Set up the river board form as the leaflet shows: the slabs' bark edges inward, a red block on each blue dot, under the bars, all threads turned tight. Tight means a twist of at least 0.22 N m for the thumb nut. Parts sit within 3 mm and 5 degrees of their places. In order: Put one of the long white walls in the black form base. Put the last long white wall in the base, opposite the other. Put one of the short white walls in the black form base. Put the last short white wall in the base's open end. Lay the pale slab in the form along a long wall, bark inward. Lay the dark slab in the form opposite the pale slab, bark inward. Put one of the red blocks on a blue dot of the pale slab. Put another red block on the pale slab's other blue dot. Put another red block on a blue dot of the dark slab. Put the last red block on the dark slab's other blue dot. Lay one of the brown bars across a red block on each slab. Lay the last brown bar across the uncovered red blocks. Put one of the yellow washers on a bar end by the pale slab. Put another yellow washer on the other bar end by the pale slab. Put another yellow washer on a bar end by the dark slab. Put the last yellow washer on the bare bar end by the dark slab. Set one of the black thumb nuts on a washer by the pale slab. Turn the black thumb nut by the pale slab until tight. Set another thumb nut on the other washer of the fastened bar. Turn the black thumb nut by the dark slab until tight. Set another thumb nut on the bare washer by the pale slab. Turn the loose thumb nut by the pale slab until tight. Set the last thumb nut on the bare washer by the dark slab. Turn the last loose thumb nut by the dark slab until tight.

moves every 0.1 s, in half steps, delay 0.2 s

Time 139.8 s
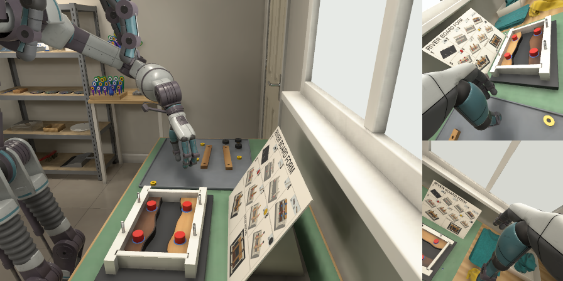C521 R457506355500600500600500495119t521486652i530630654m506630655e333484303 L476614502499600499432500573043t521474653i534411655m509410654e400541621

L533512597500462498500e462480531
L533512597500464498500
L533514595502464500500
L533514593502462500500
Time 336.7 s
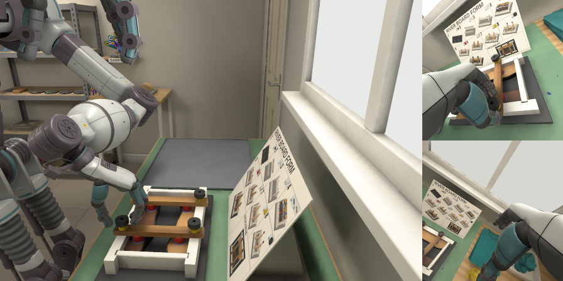C521 R457507355499600500600501495119t521486652i530630654m506630655e333484303 L443612408499600500405499470040t522473653i534412654m509412655e434567513

L500500504
L502500502
hold
hold
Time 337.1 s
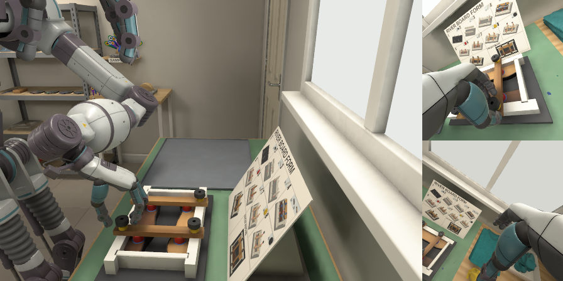C521 R457506355500600500600500495119t521486652i530630654m506630655e333484303 L443612408499600500405499470040t522473653i534412654m509412655e434567513

hold
hold
Lt500498500i500501500m500502500
Lt500494500i500504500m500505500
Lm500505500
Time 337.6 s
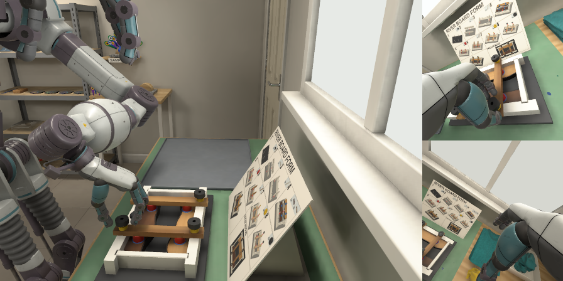C521 R457506355500600500600500495119t521486652i530630654m506630655e333484303 L443612408499600500405499470040t522472653i534412654m509412655e434567513

Lt499495500i500504500m500505500
Lt499496500i500504500m500505500
Lt500501500i500504500m500505500
Li500504501m500501500
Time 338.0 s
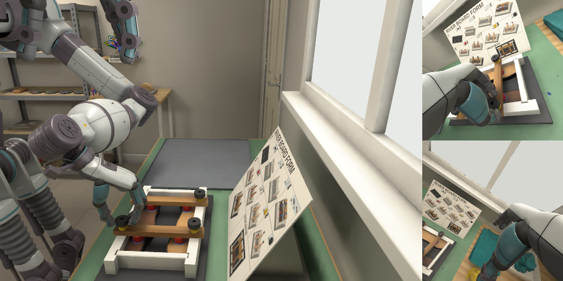C521 R457506355500600500600500495119t521486652i530630654m506630655e333484303 L443612408499600500405499470028t521467654i534418654m509419655e434567513

Li500504500m500500499
Lt500497499i500500499m500502499
Lt501488497i499504498m499507498
Lt501480495i499508498m499510497
Li499509498
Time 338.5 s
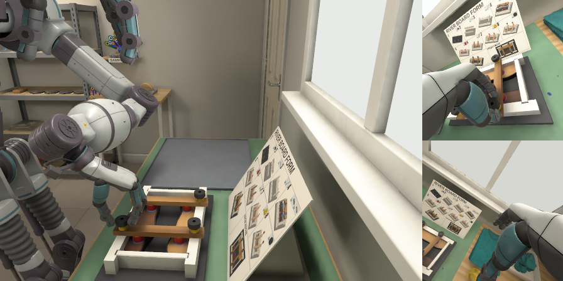C521 R457507355500600500600500495119t521486652i530630654m506630655e333484303 L444612408499600500405499470025t522466653i534420654m509420654e434567513

L500500500500506500500t502481495m500510496
L500500500500542500500t502483496m500509497
L502500500498582500500e553444578
L502498500498604502500t501482495m500510496
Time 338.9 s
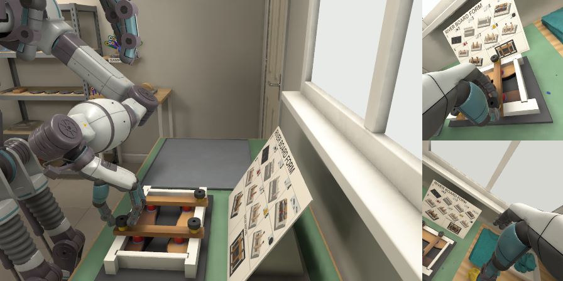C521 R457507355500600500600500495119t521486652i530630654m506630655e333484303 L443612408500600501402500482023t522465653i534421654m509421654e436565516

L502498500498608502500t501479494i498509497m500510496e553422600
L502498498496608502500t500477493i498510497m500511496
L502498498496608502500t499475492m500511495e542412583
L500498496496606504500t498475492m500510496
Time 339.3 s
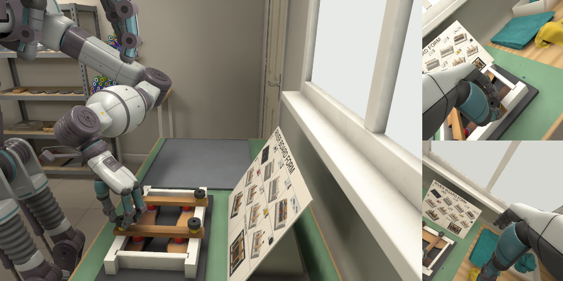C521 R457506355500600500600500495119t521486652i530630654m506630655e333484303 L443613408500600502423499563022t525465653i534422654m508423654e447549535

L500498496498600504500t496476493e540396535
L500496496496566504500
Lt493477492i498511496
hold
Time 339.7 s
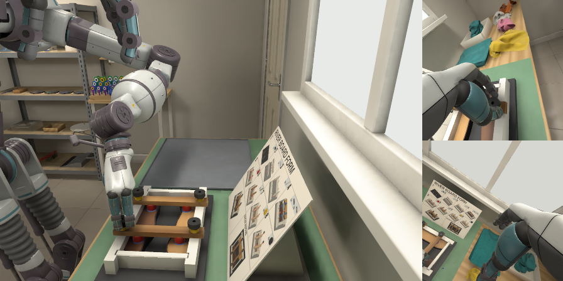C521 R457506355500600500600500495119t521486652i530630654m506630655e333484303 L444613409501600502467499595021t528465653i534421654m508425654e455530543

Lt491476492
Lt494481494i499509497m500506497
Lt497493498i500503499m500502499
Lt500501500i500500501m501500500
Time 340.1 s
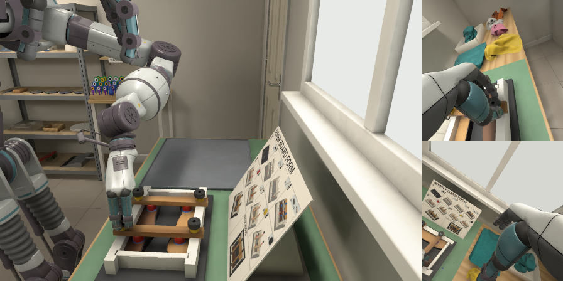C521 R457506355500600500600500495119t521486652i530630654m506630655e333484303 L444613409499600501469499595022t529465653i534421654m507424654e455530544

Li500499500m500499500
Lt499500500
L496500498500502500500t499499500i500498500m500499500
Lt500501500i500497500m500498500
Lt498504499i500494500m501492499
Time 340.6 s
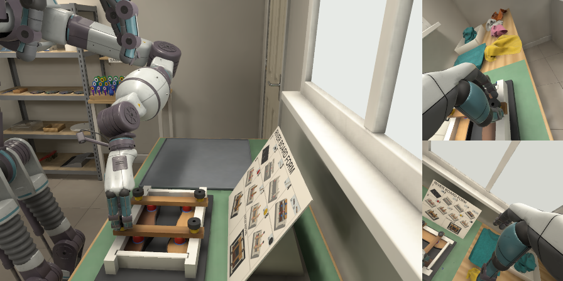C521 R457506355500600500600500495119t521486652i530630654m506630655e333484303 L443612408499600500470499595027t528468653i534420654m508422654e455530543

Lt495504500m501490500
Lt495503500m501493501
Lt496500500m501498501
hold
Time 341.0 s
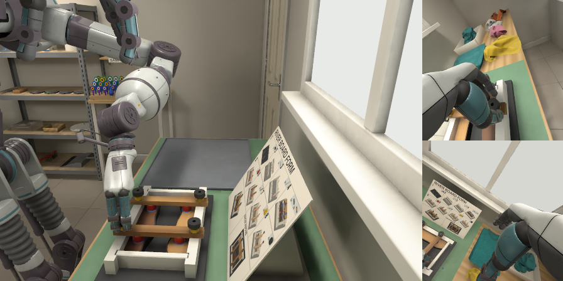C521 R457506355500600500600500495119t521486652i530630654m506630655e333484303 L443612408499600500470499595038t523472653i534414654m509412655e455530543

hold
Lt499499500
hold
L502500500
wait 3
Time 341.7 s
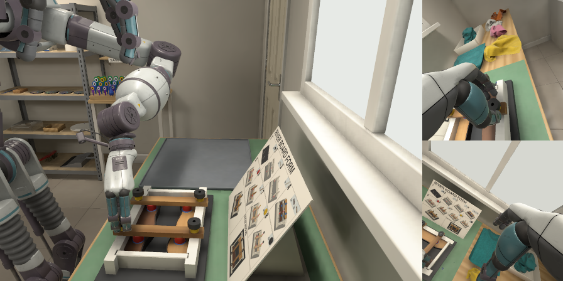C521 R457506355500600500600500495119t521486652i530630654m506630655e333484303 L444612408499600500470499595037t522471653i534414654m509413655e455530543

L500482500
L500460504t500502500i500497500m500498500e510470505
L501446520t500506500i500494500m500494500e511456521
L503444540t500509500i500491500m500491500
L504442562t500511500i500490500m500490500
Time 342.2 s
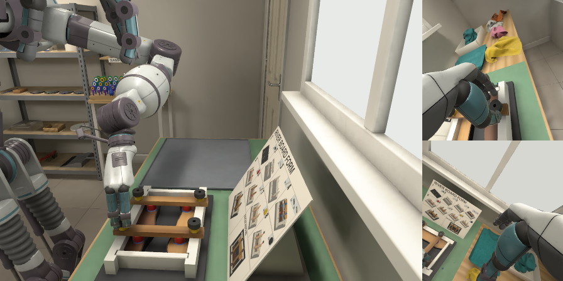C521 R457506355500600500600500495119t521486652i530630654m506630655e333484303 L444607409499600500470500595039t522472653i534412654m509412655e457525545

L506442579t500511500i500489500m500490500
L508444589t500511500i500489500m500490500e490446589
L508446591t500511500i500489500m500489500e485442591
L506448589t500511500i500490500m500489500e479444591
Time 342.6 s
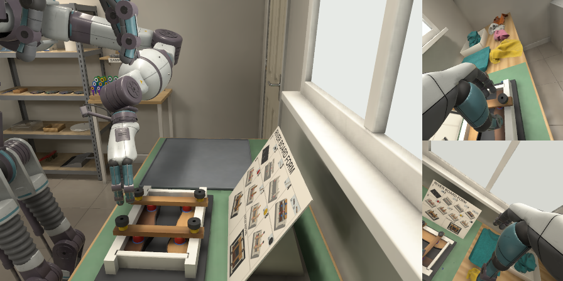C521 R457507355500600501600500495119t521486652i530630654m506630655e333484303 L445595423500600500470500595065t521485653i534399654m509399655e455515562

L506452589i500493500e473448590
L508454591e468446590
L508458589
L506462581
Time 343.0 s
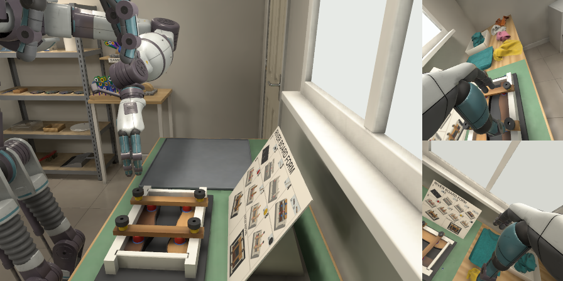C521 R457507355500600501600500495119t521486652i530630654m506630655e333484303 L446584442500600500470500595089t521496653i534387654m509387655e450504582

L505470573
L506478561
L505484546e473474542
L502492524
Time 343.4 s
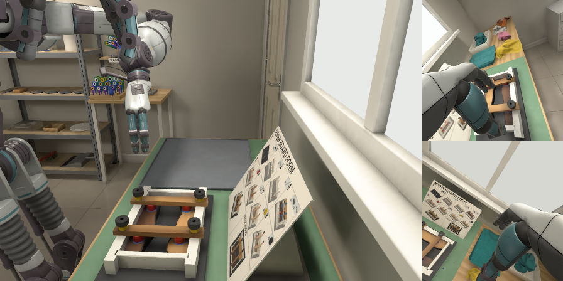C521 R457506355500600501600500495119t521486652i530630654m506630655e333484303 L447576458500600500469500595090t521497653i534387654m509387655e441498597

L501498508
hold
hold
hold
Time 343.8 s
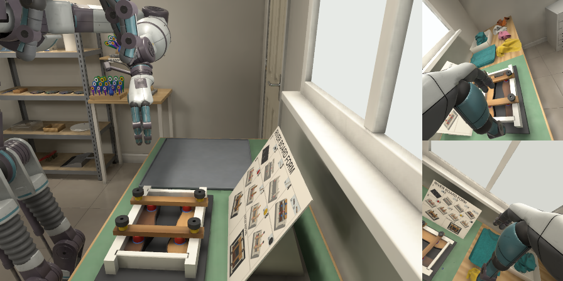C521 R457506355500600500600500495119t521486652i530630654m506630655e333484303 L447575463499600500470500595090t521497653i534387654m509387655e439495600

hold
hold
hold
hold
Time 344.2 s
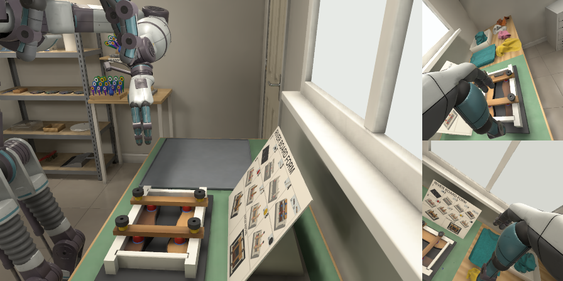C521 R457506355500600500600500495119t521486652i530630654m506630655e333484303 L448575463499600500470499595090t521497653i534387654m509387655e439495600

hold
hold
hold
hold
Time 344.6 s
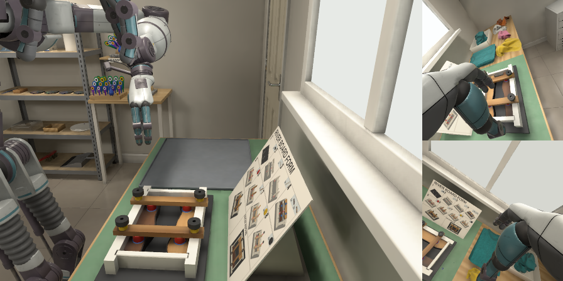C521 R457506355500600500600500495119t521486652i530630654m506630655e333484303 L448575463499600500470499595090t521497653i534387654m509387655e439495600

done
